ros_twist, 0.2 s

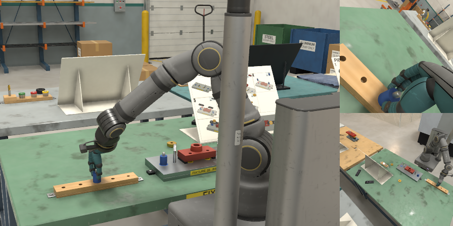R 384 321 45, 0 0 -100, 100 0 0, 18, tips 13 22 104, 20 52 106, 5 53 105. Base. Camera -766 652 578, 86 -43 -28, -44 -90 2

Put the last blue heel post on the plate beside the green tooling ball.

twist: {linear: {x: -0.001, y: -0.001, z: 0.008}, angular: {x: 0.00, y: 0.00, z: 0.00}}
gripper: {position: 0.003}
thumb: {thumb_x: 0.001, thumb_y: 0.022, thumb_z: -0.004}
index: {index_x: 0.000, index_y: -0.009, index_z: -0.003}
middle: {middle_x: 0.000, middle_y: -0.006, middle_z: -0.002}
cmd_vel: {linear: {x: 0.000, y: 0.000}, angular: {z: 0.00}}
